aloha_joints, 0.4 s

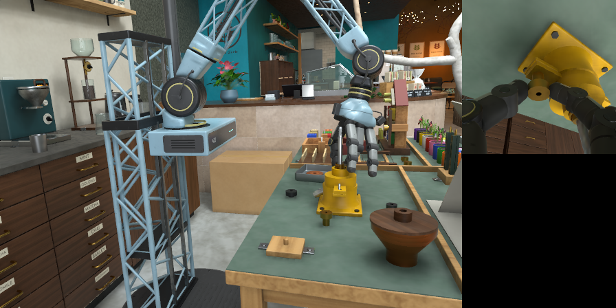R joints -9 30 -20 115 -5 48 55, 574 -125 106, -24 -19 -95, 50 -87 5, 21, tips 0 -24 175, 30 99 175, 0 21 177, -30 96 176. Torso joints 481. Camera 544 -1109 349, -28 94 -21, 96 27 -6
[-0.157, 0.529, -0.344, 2.009, -0.079, 0.844, 0.952, 0.14, 0.000, -0.024, 0.175, 0.030, 0.099, 0.175, 0.000, 0.021, 0.177, -0.030, 0.096, 0.176, 0.481]

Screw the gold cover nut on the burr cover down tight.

[-0.161, 0.509, -0.327, 2.039, -0.140, 0.801, 0.864, 0.15, 0.000, -0.025, 0.175, 0.030, 0.099, 0.175, 0.000, 0.022, 0.178, -0.030, 0.095, 0.176, 0.481]
